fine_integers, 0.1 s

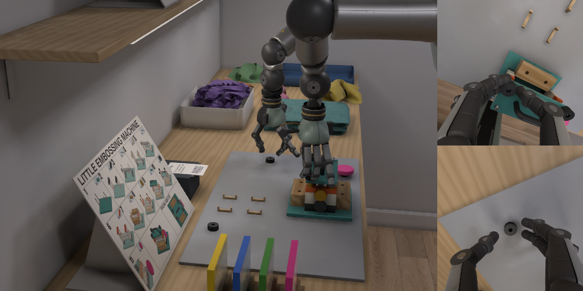R 560 -279 52, 0 0 -100, -96 28 0, 39, tips 0 -29 145, 23 28 146, 0 28 147, -23 100 131. L 413 68 133, 0 0 -100, 40 -92 0, 23, tips 0 18 144, 23 -7 144, 0 -22 147, -23 -87 141. Base. Camera 337 1568 765, 19 -92 -35, -98 -21 -1
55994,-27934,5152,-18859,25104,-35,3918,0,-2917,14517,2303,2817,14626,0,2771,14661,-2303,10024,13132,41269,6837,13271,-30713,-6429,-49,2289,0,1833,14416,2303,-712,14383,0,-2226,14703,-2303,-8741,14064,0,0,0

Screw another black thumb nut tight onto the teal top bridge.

56041,-27909,5205,-18850,25099,-40,3906,0,-2880,14511,2303,2828,14620,0,2715,14654,-2303,10279,12877,41174,6808,13267,-31327,1756,-58,832,0,881,14104,2303,-675,14387,0,-962,14339,-2303,-8298,14309,6,11,1
